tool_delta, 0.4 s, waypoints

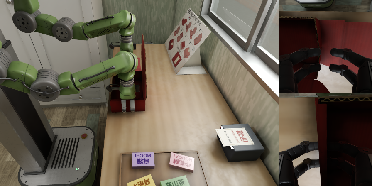R -52 626 627, 1 100 0, -6 0 100, 6, tips 19 -13 128, 18 9 125, -18 8 127, -18 -14 124. L -67 559 887, -1 100 -3, -5 3 100, 17, tips 18 16 131, 18 -16 130, -18 -16 131, -18 16 131. Base. Camera 646, 0 65 76, 100 0 0

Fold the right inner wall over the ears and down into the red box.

R500500506500500500494t500511494i500490496m500490496r500508497 L496589467524505500499t500500500i500500500m500499500r500500500 B500500501
